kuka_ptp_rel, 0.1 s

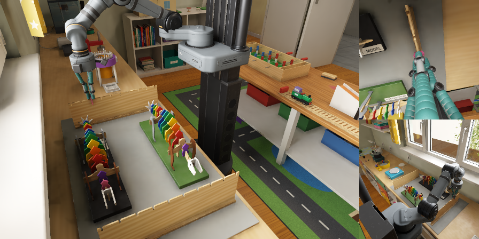R joints 36 -41 53 77 -15 58 -36, 636 -51 162, 0 0 -100, 43 -90 0, 9. Torso joints 797. Base. Camera 797 1036 710, -42 -71 -56, -86 51 0

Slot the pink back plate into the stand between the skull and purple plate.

PTP_REL {A1 -0.09, A2 0.11, A3 -0.53, A4 0.03, A5 -0.18, A6 0.58, A7 -0.19}
GRIP(0.2)
